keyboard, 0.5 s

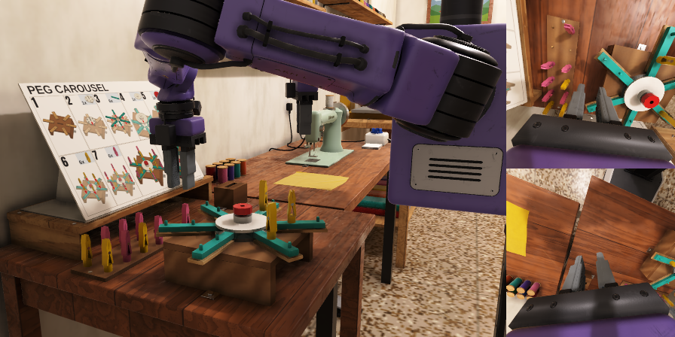R 126 130 1092, 0 100 0, 7 0 -100, 24. L -139 196 815, 3 100 3, 90 -1 -44, 24. Base. Camera 346, 0 21 98, 100 1 0

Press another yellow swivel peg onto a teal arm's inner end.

L> a55 f45 s4 k2 j1
